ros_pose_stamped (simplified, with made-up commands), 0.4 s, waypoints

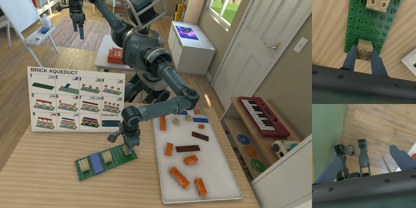R 358 -212 1075, 0 0 -100, 0 -100 0, 110. L 399 521 846, 0 -1 -100, -10 -100 1, 30. Base. Camera 645 894 1526, -52 -54 -66, -80 57 17
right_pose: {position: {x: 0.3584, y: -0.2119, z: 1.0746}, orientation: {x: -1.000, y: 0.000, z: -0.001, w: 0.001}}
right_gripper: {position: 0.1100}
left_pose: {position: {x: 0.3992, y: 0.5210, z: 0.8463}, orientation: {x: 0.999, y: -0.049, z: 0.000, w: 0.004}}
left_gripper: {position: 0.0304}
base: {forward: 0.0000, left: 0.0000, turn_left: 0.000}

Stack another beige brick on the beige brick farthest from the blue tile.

right_pose: {position: {x: 0.3591, y: -0.2111, z: 1.0743}, orientation: {x: -1.000, y: 0.000, z: 0.000, w: 0.000}}
left_pose: {position: {x: 0.3983, y: 0.5219, z: 0.8333}, orientation: {x: 0.999, y: -0.048, z: -0.006, w: 0.006}}
left_gripper: {position: 0.0000}
base: {forward: -0.0001, left: 0.0000, turn_left: 0.000}
